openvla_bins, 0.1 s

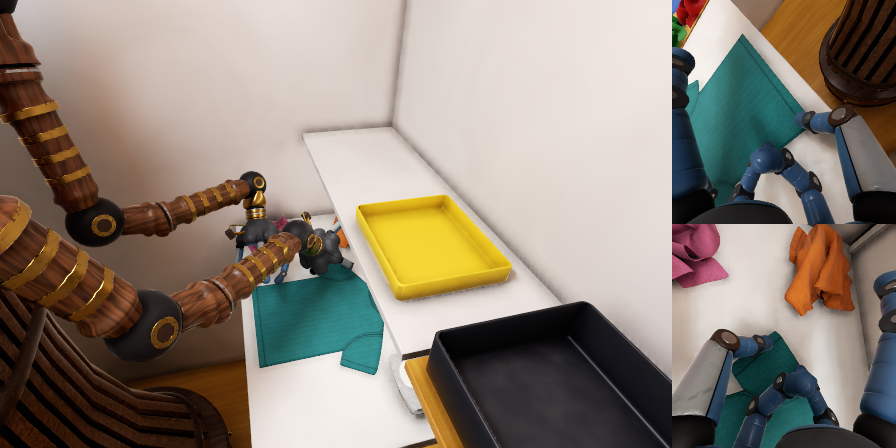R -7 113 1172, 30 29 91, 86 31 -39, 50, tips 0 -35 179, 140 0 161, 0 35 179, 26 0 113. L -207 164 1094, 14 99 -4, -97 13 -22, 50, tips 0 34 178, 139 0 161, 0 -35 179, 26 0 113. Camera 1615, 3 -81 -59

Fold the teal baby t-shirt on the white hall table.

128 130 129 128 128 128 65 128 128 128 128 128 128 128 128 128 128 128 128 128 129 129 128 128 128 65 128 128 128 128 128 128 128 128 128 128 128 128
